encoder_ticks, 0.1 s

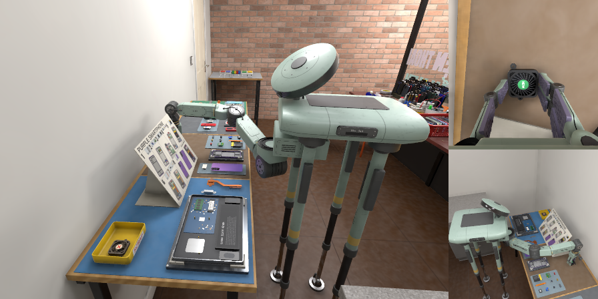R joints 60 111 -97 66 -69 92 71, 787 -277 8, 0 -1 -100, -91 -41 0, 55. Torso joints 522. Base. Camera 262 961 651, 16 -88 -45, -98 -18 0
2731,3306,942,2801,1265,3093,2859,55,522,0,0,2048

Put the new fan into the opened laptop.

2729,3310,945,2796,1268,3099,2856,45,522,0,0,2048
